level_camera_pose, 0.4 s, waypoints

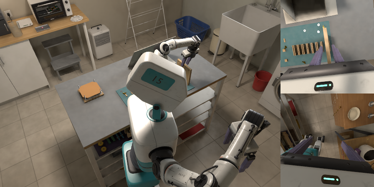R 382 893 474, 0 100 0, 18 0 -98, 128. L 319 1089 1383, -15 96 24, 86 1 51, 40. Base. Camera 2132, -3 72 70, 100 4 0
R595723368500600500518500402128 L580772596485596524586501551040 B500500500

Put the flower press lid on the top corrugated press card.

L579777597485596524586500551000
